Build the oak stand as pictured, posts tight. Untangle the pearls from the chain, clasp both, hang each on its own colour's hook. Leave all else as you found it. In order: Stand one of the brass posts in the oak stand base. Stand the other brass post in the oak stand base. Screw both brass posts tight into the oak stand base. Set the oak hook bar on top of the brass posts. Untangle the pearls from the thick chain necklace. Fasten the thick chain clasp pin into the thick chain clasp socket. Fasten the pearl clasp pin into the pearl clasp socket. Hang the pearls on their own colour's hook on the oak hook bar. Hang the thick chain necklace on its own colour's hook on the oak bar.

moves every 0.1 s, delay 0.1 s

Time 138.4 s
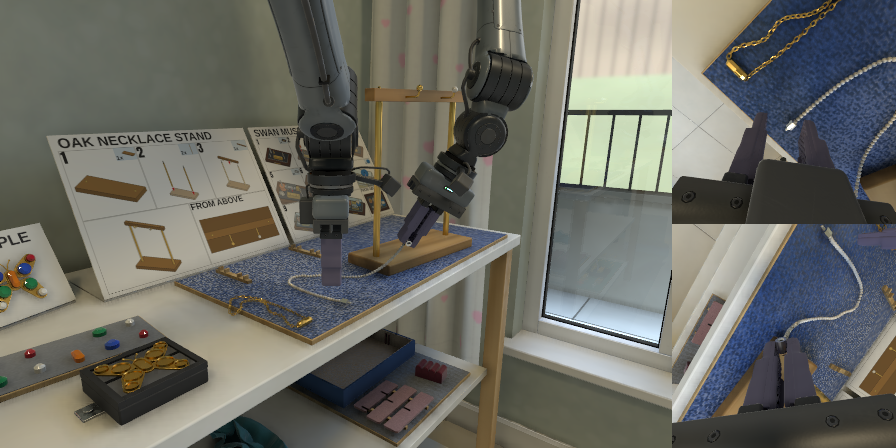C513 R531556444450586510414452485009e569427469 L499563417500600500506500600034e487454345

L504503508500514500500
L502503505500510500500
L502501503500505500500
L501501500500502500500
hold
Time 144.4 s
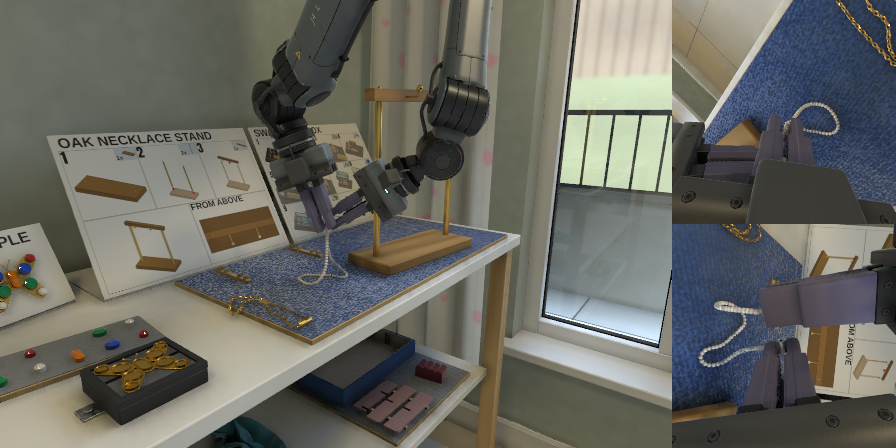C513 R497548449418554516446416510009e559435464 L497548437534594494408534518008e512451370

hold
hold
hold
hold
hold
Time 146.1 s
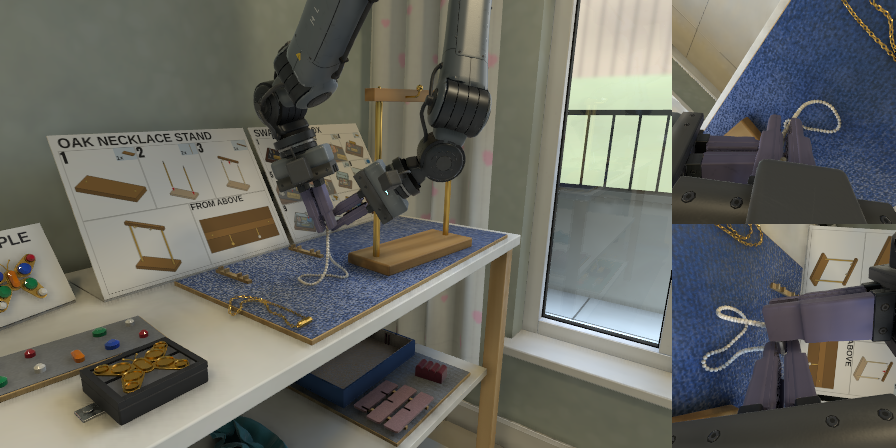C513 R497548447418554517447416510009e558436462 L497549438534594493408534517008e511451372

R497499490 L502498508
hold
hold
L501498508
hold
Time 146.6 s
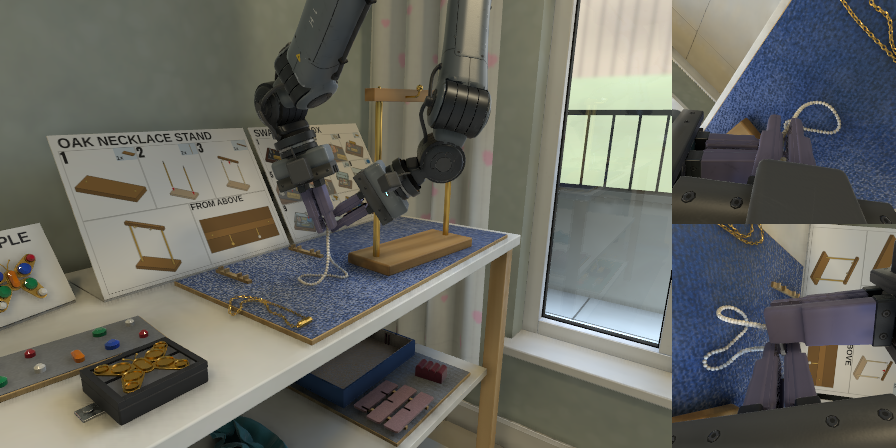C513 R497548447418554518447416509009e557436461 L497549438534594491408535517009e510452372

hold
R498498493 L501498507
R498498495 L501498504
R499499497 L500498501
R500499500 L500499499
R500500502 L500499499
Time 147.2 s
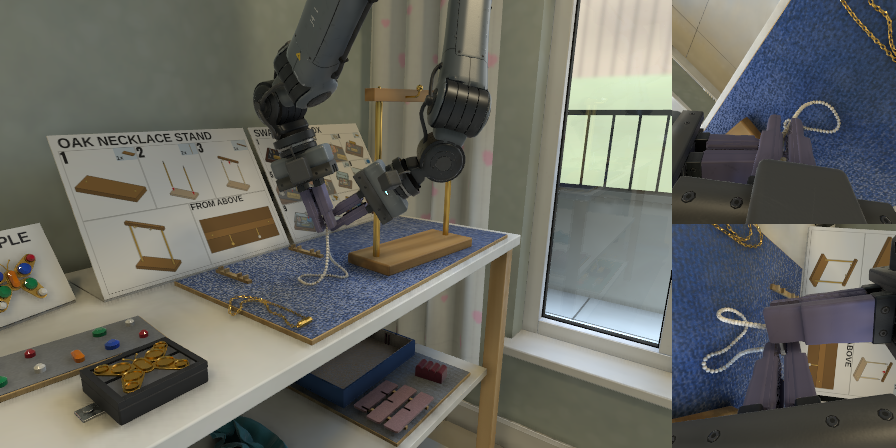C513 R497548446417554516447416510009e558436462 L497548438534594493408534518009e511451371

hold
hold
hold
hold
hold
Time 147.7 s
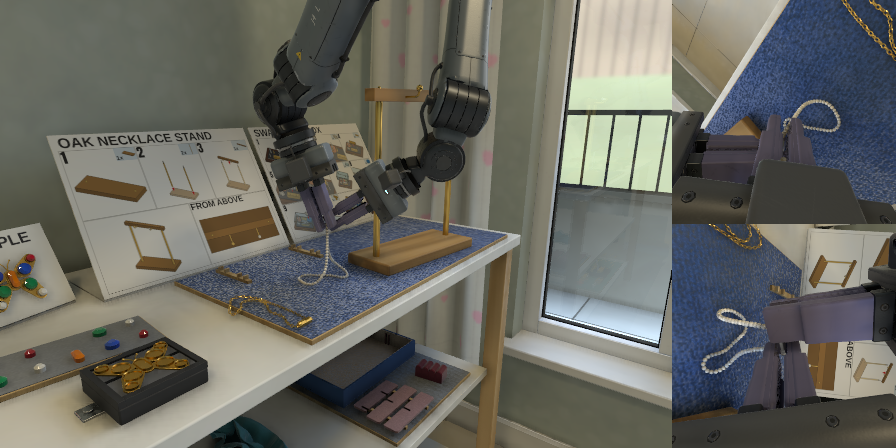C513 R497548447417554515447416510009e558435463 L497548438534594494408534518009e512451371

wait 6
L500500498500500500515
hold
hold
hold
hold
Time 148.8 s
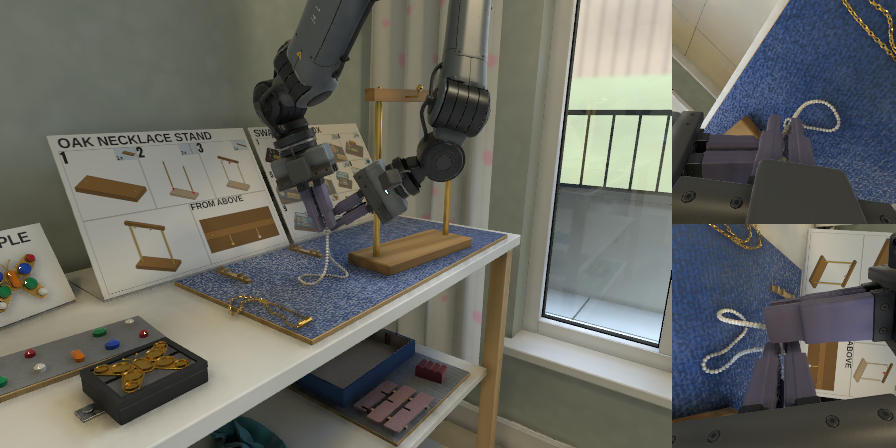C513 R497548447417554515447416510009e558435463 L497548438533594494408534518009e512451371

hold
L500500500
hold
L499497500
L496491499
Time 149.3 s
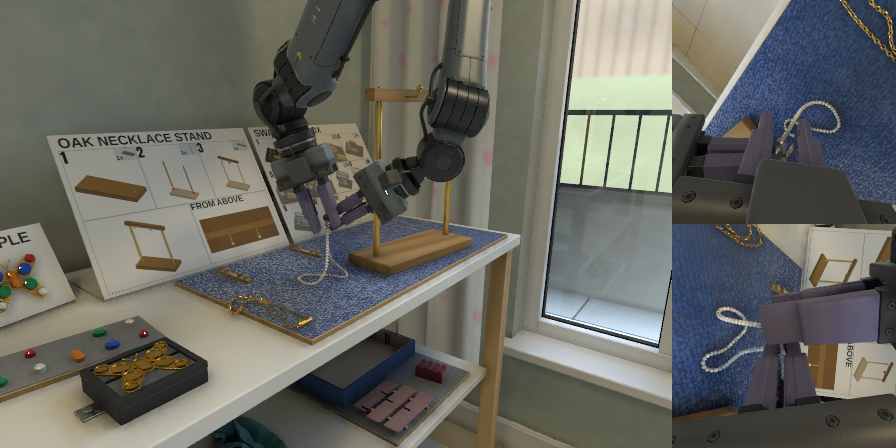C513 R497548447417554516447416510009e558436463 L497548438534594494408534518024e512451371

L495486498
L495485499
L496489499500502500530
L497496497501504500500
L498502494501508500500
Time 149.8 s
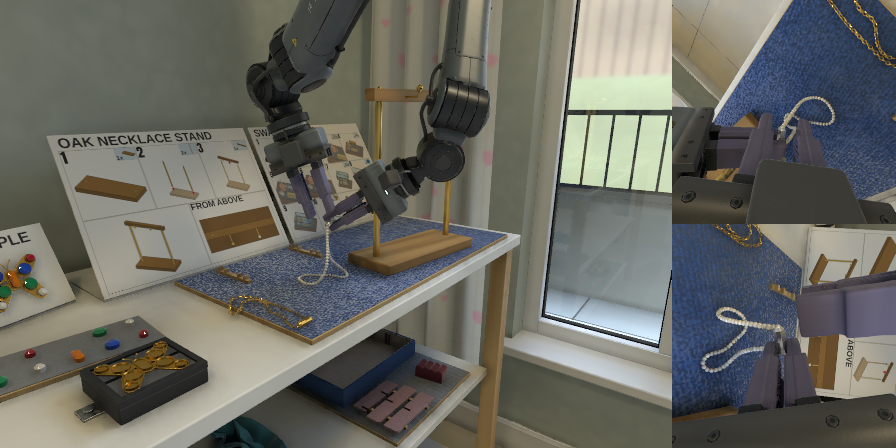C513 R497548447417554516447416510009e558436463 L494542437533594494408534520024e512451368

L499504492502513501500
L498504490503515502500
L499504489503517501500
L499504489503517501500
L498505489504517501500
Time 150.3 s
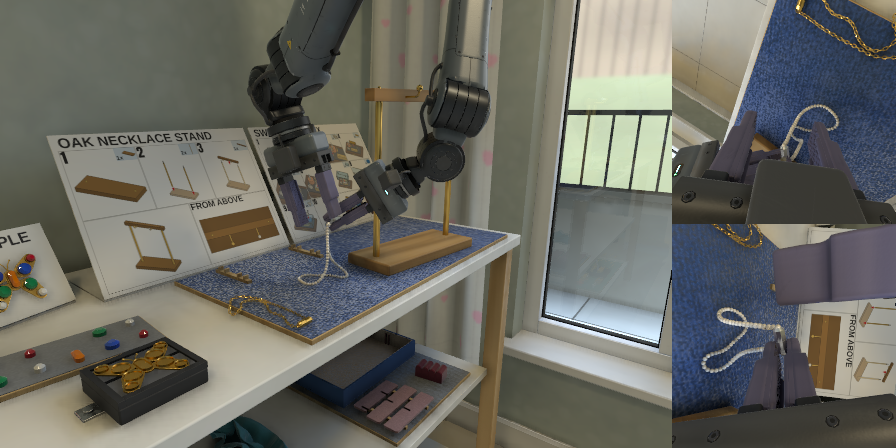C513 R497548447417554516447416510009e558436463 L493544432529595489416531545054e509452363

L498505489504518501500
L498505489503518502500
L498504490503517502500
L498505489504517501500
R499496499 L498505489504517501500
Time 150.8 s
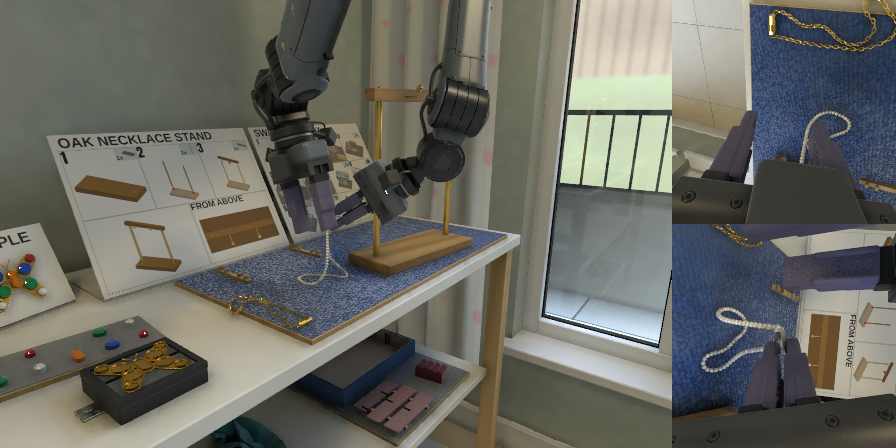C513 R497548447417554516447416510009e558436463 L492546426522597487436524573054e505453356

R497488498500499502500 L498504489503517501500
R494477496500496504500 L498504489503517501500
R491465495500494506500 L498505490503517501500
R489456493500493508500e522485527 L498507490504517501500e485500487
R488451492500492509500 L499508489504518501500e484500487
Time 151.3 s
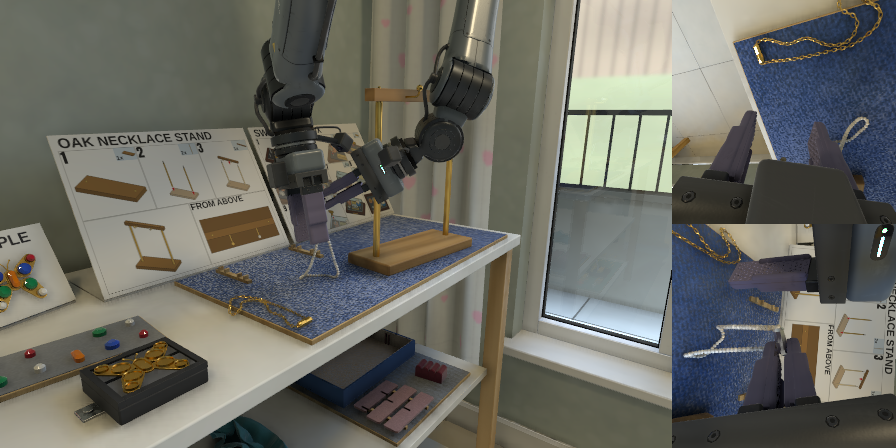C513 R494536445413549510452413507009e565431468 L491549420516598487463518591054e500453349

R484447490499492509500 L500511486502518502500
R487449491500492508500 L498511489502517503500
R487449493500492510500 L497509490503517502500
R487449492499491510500 L497509489503518502500
R488450492500491509500 L498509489503518502500
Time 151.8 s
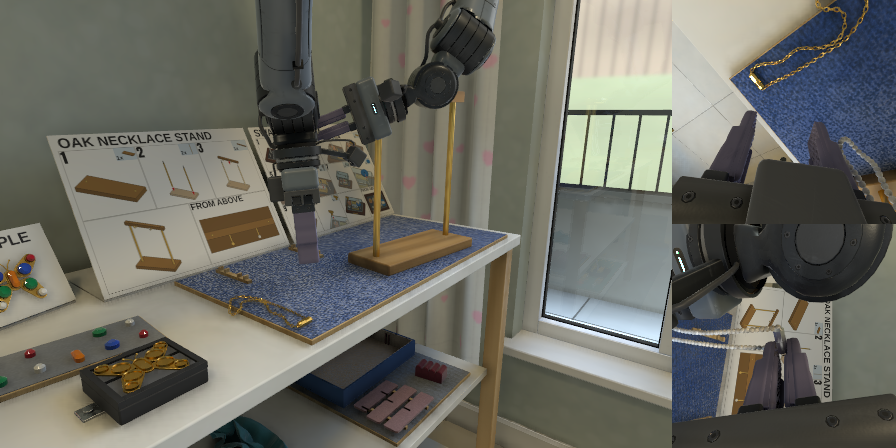C513 R487507440406534496466406501009e574423484 L490554413509599489496511599054e491453342

R487450492500492510500 L498509491504517501500
R487451492500492510500e498495532 L498509489504517501500
R488453492500492509500e491501537 L499509489503517501500
R491461494500494507500e490502531 L498509490503517501500
R494473496500496505500e494500518 L498509491504517501500
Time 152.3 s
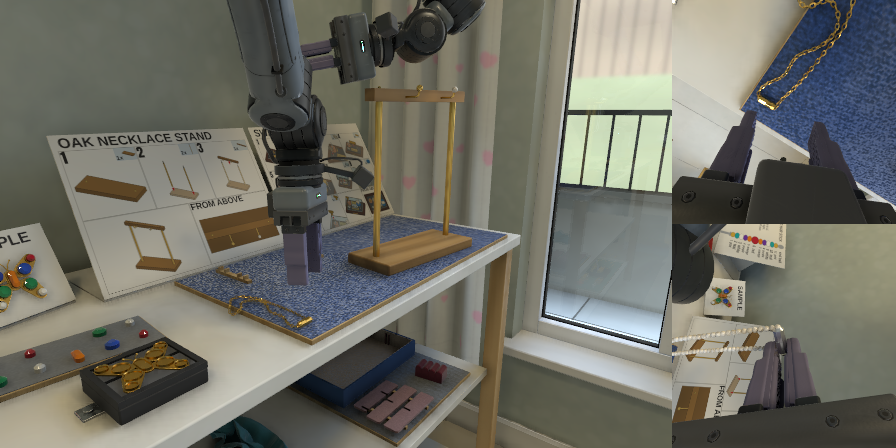C513 R480481436404518481482402497009e575419503 L489559408503600494529505596054e482452338

R496485497499497503500 L499509489503517501500
R498494499 L499509490503516501500
R500499501500500501500 L499507493503514501500
R500500500 L499505494502510501500
L500503497501505500500
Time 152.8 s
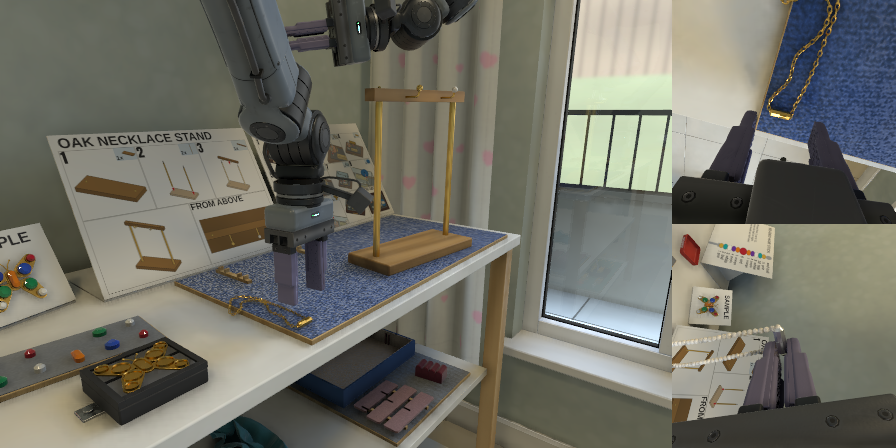C513 R479475435404514477486401497009e573419508 L488564403500600499556500583054e474451336

hold
L500500500500500500500
hold
hold
hold
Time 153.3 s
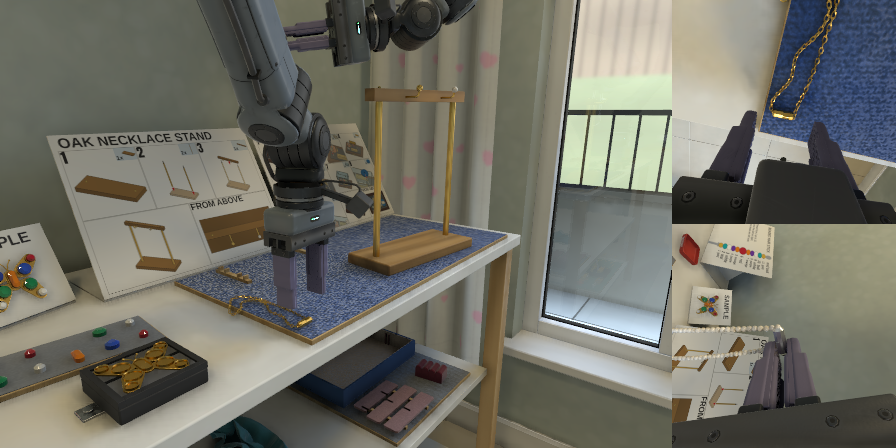C513 R479475435404514478486401497009e573419508 L488565402500600500558500581054e473450335

hold
L501499501
hold
hold
hold
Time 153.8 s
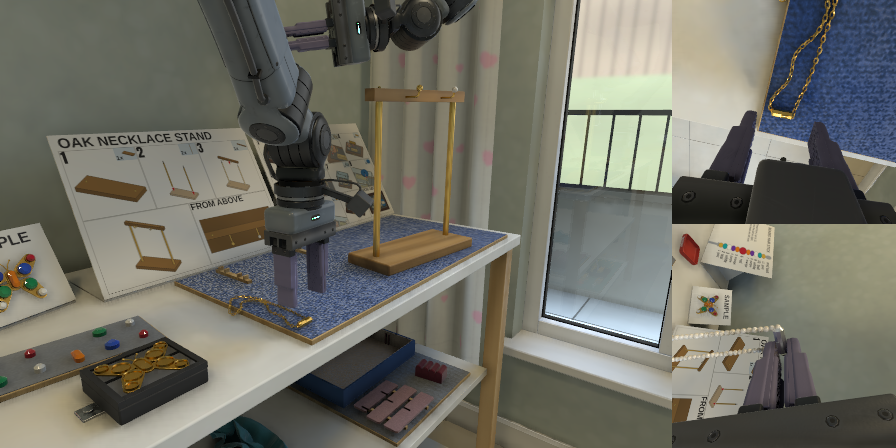C513 R479475435404514478486401497009e573419508 L489564402500600500558500581054e473450335

hold
hold
hold
hold
hold
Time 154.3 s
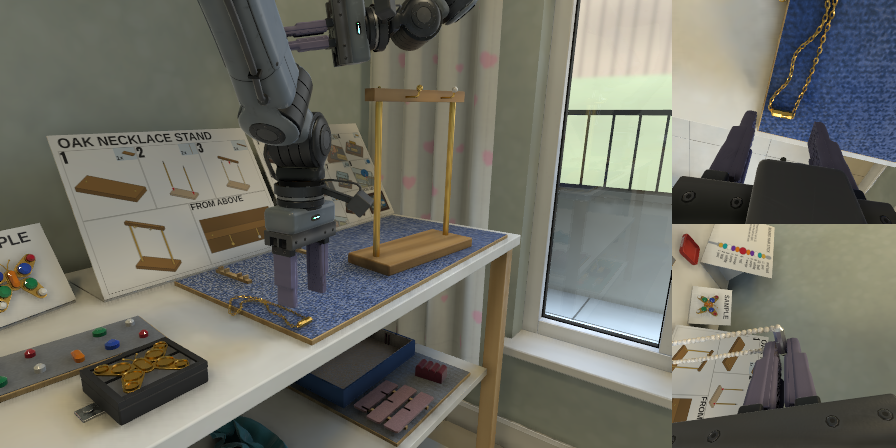C513 R479475435404514478486401497009e573419508 L489564402500600500558500581054e473450335

hold
hold
hold
hold
hold
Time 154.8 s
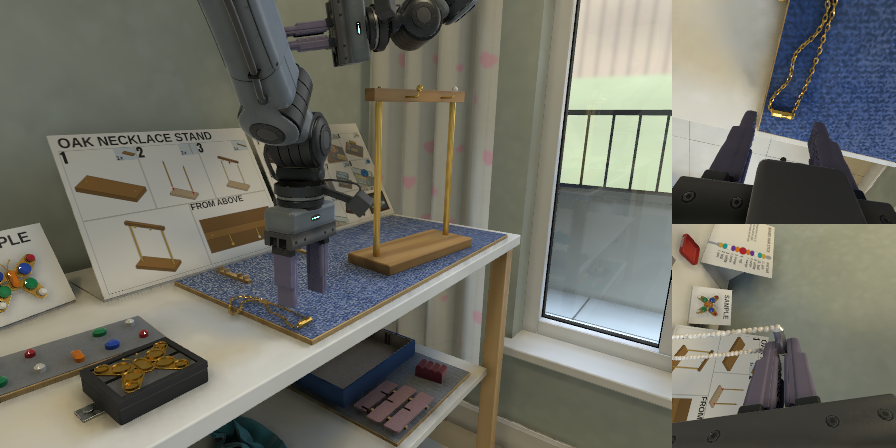C513 R479475435404514478486401497009e573419508 L489564402500600500558500581054e473450335

hold
hold
hold
hold
hold
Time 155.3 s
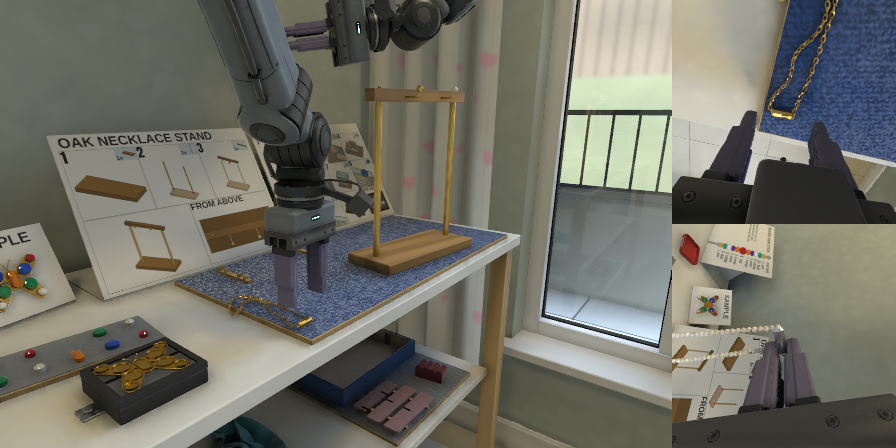C513 R479475435404514478486401497009e573419508 L489564402500600500558500581054e473450335

hold
hold
hold
hold
hold
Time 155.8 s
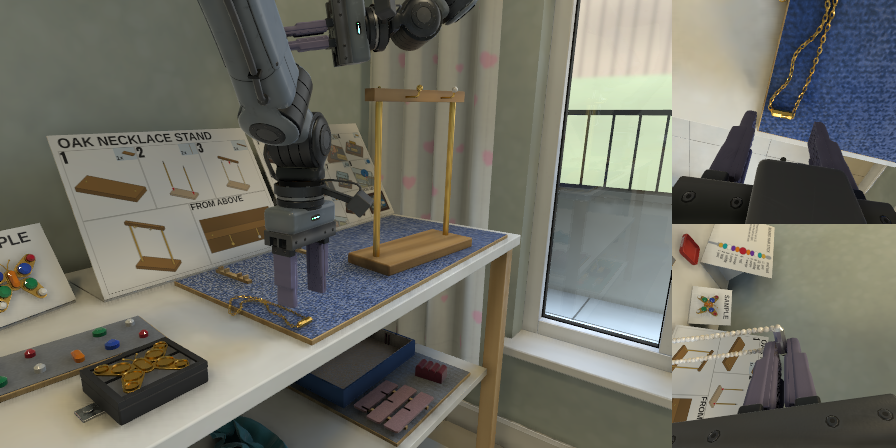C513 R479475435404514478486401497009e573419508 L489564402500600500558500581054e473450335

hold
hold
hold
hold
hold
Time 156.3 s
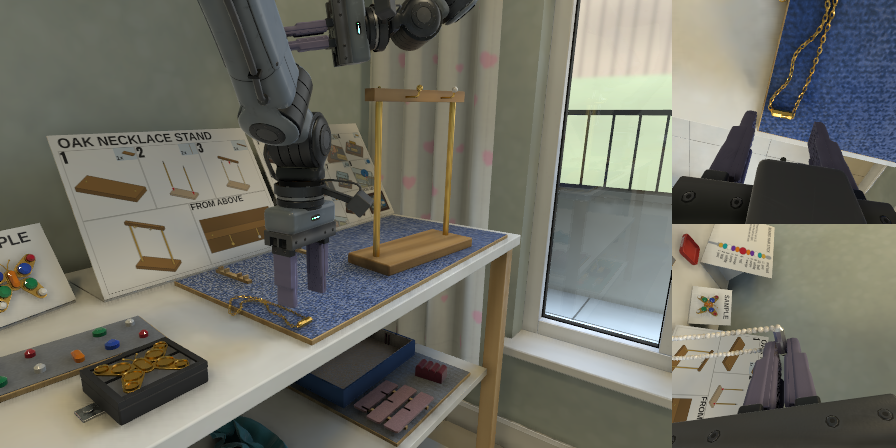C513 R479475435404514478486401497009e573419508 L489564402500600500558500581054e473450335

hold
hold
hold
hold
hold
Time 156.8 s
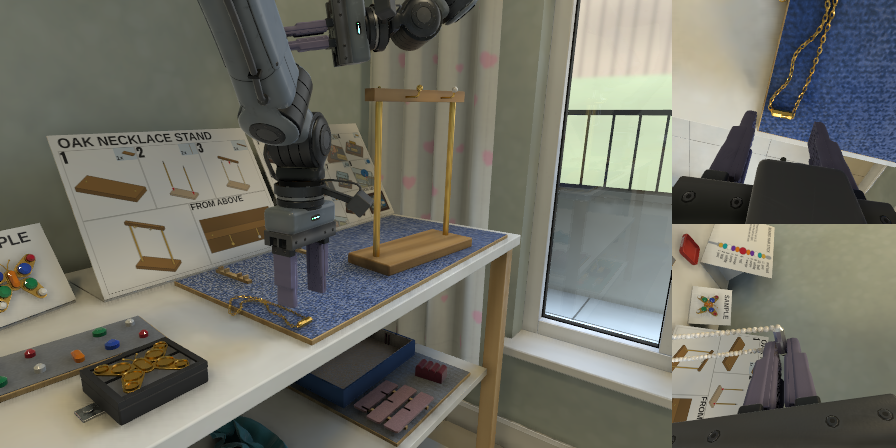C513 R479475435404514478486401497009e573419508 L489564402500600500558500581054e473450335

hold
hold
hold
hold
hold
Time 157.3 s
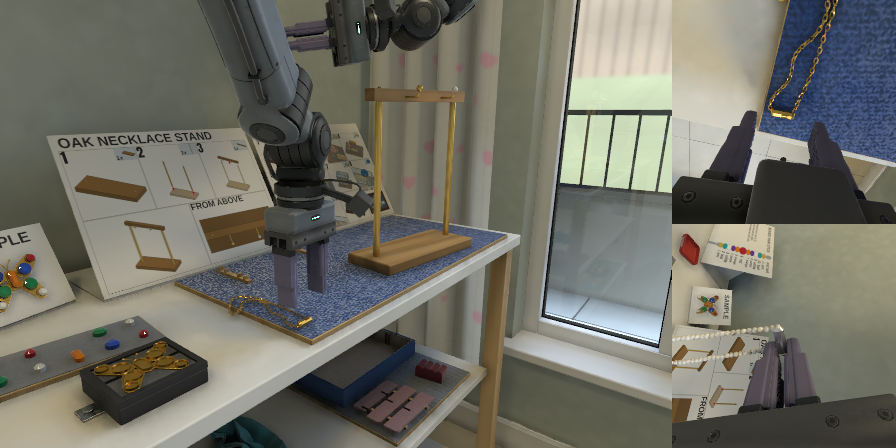C513 R479475435404514478486401497009e573419508 L489564402500600500558500581054e473450335

hold
hold
hold
hold
hold
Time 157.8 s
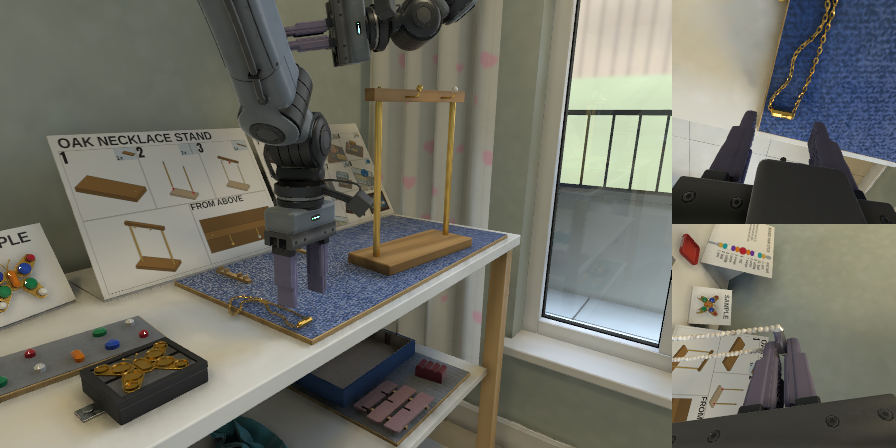C513 R479475435404514478486401497009e573419508 L489564402500600500558500581054e473450335

hold
hold
hold
hold
hold
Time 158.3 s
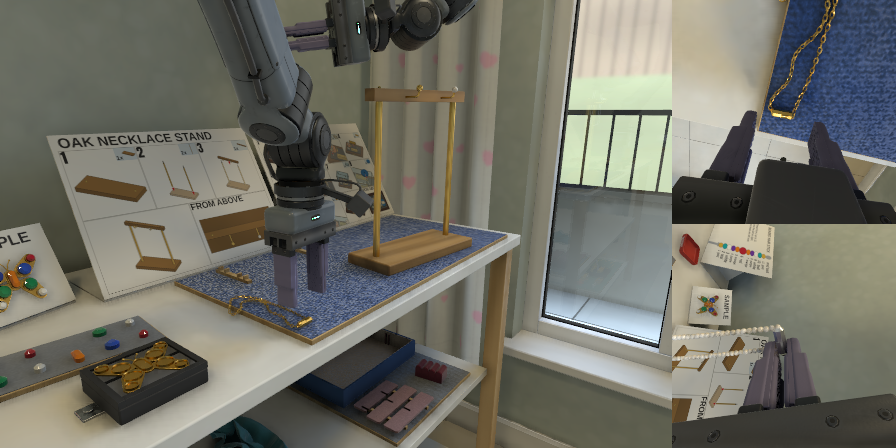C513 R479475435404514478486401497009e573419508 L489564402500600500558500581054e473450335

hold
L500503500
L499507500
L500511500501501500500e497502508
L500514499e497503510
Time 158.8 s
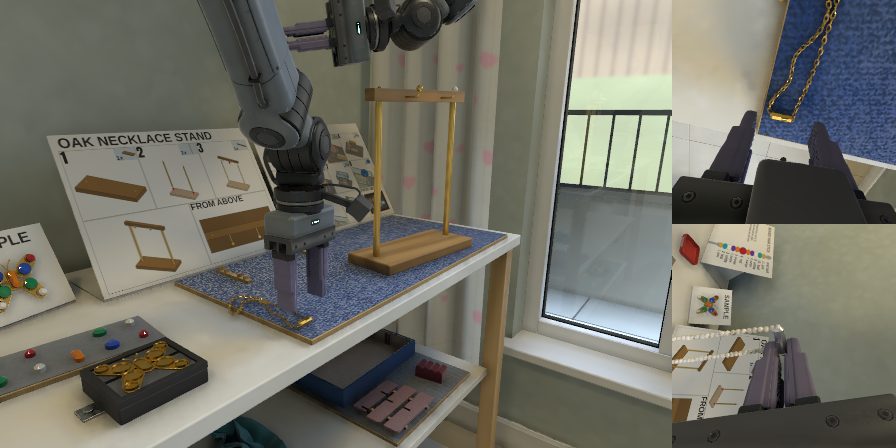C513 R479475435404514478486401497009e573419508 L488567403500600500558500581054e473451336

L499515500500501500500
L500515501
L500512500500501500500
L500508500
hold
